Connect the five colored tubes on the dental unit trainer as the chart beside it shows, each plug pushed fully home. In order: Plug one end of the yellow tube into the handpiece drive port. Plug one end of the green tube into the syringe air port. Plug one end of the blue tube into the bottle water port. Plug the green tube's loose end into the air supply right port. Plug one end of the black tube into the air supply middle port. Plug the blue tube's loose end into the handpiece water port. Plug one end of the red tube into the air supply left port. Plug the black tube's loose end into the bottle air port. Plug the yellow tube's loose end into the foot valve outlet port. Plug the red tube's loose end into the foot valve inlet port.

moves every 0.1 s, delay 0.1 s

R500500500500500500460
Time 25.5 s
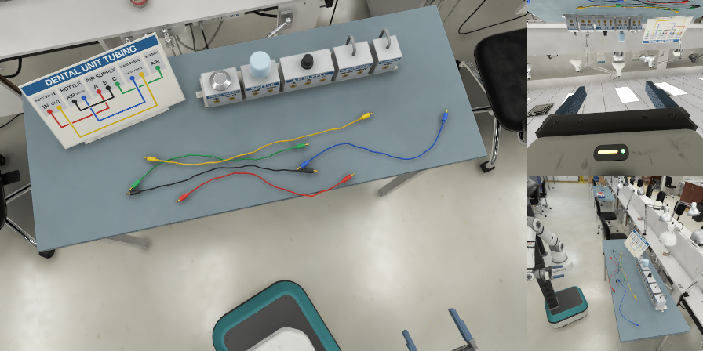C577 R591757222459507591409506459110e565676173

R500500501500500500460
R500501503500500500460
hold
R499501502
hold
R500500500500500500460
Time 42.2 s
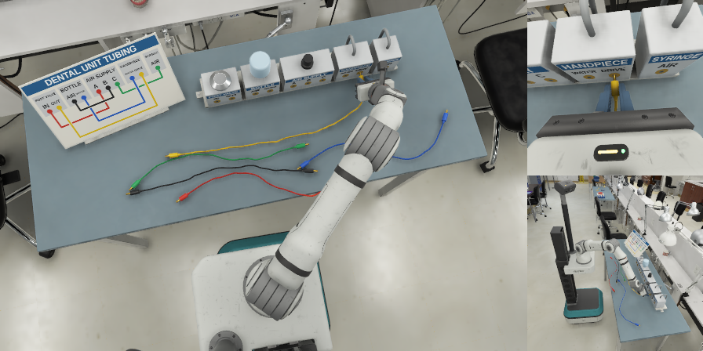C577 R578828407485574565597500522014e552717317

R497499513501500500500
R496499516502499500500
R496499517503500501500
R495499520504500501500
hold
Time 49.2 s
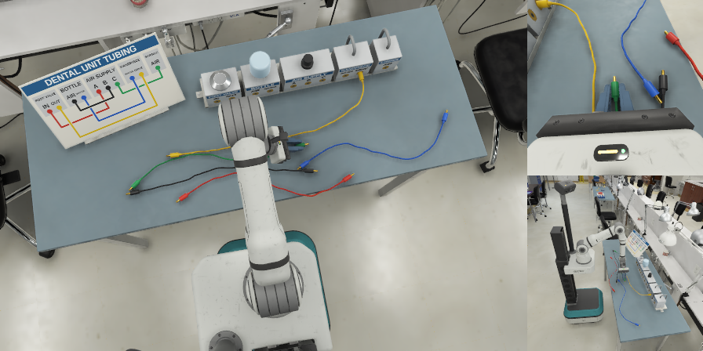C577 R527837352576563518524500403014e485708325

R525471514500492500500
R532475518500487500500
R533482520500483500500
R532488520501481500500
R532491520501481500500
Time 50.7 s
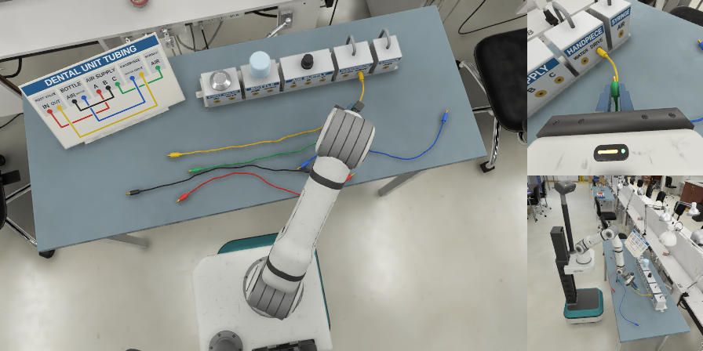C577 R572821381533563571591500458014e540698311

R528501520500480501500
R529502520500480501500
R528502519500480500500
R527503519500479500500
R527505520500479500500
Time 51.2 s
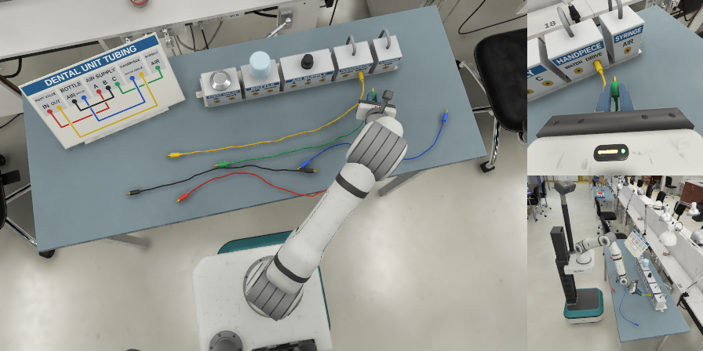C577 R587821391507562578600500491014e556707308

R527507522500480500500
R526510525500483500500
R524513528500487500500
R515512525500493500500
R506509519500497500500
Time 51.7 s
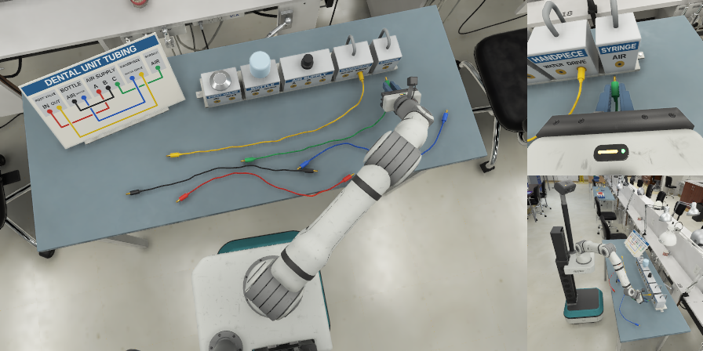C577 R601826404484563576598500520014e566726311

R500503510
hold
hold
hold
hold
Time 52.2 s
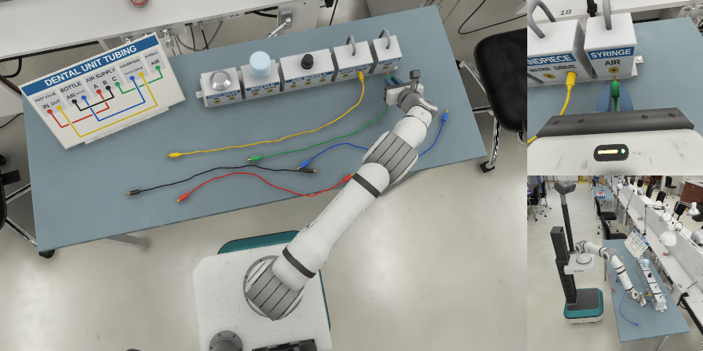C577 R601828408483563576598500521014e566729312

hold
R498499505
R496499510501499500500
R496500512
R498500510
R499500509
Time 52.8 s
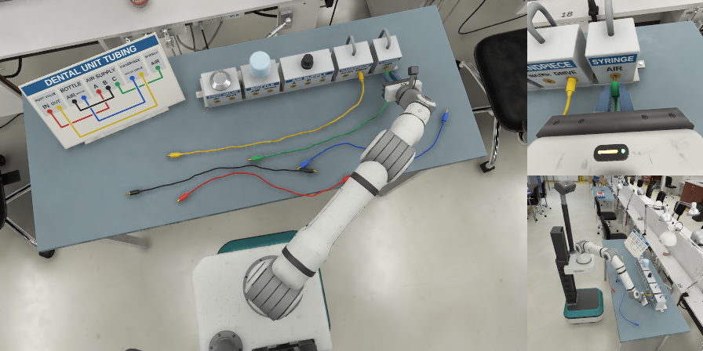C577 R600828412483562576598500522014e565731314

R498500510
R496499513
R496499514502500500500
R496499515
R495499518503499501500
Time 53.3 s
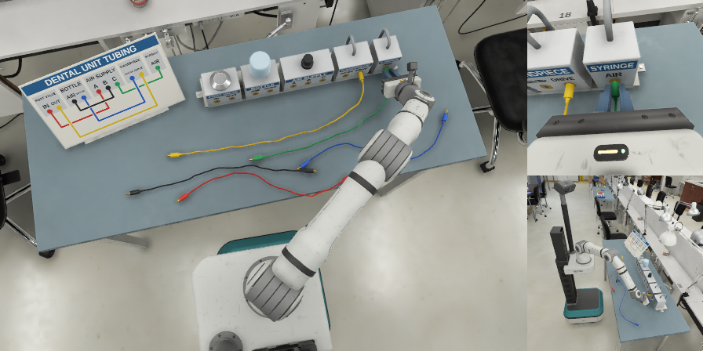C577 R600828415483562576598500522014e564733315

hold
R496498514503500500500
hold
hold
R497499508502499500500
